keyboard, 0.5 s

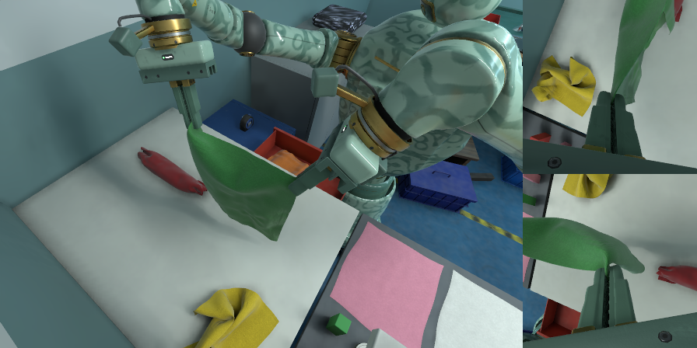R -111 283 332, 15 92 -35, -98 19 9, 3. L 68 290 203, -53 85 0, 42 27 86, 2. Base. Camera 1405, 3 79 61, 100 -4 0

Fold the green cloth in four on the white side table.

R> d6 f45 s19 k3 e3 j4 L> d3 f46 s21 k5 q2 j4
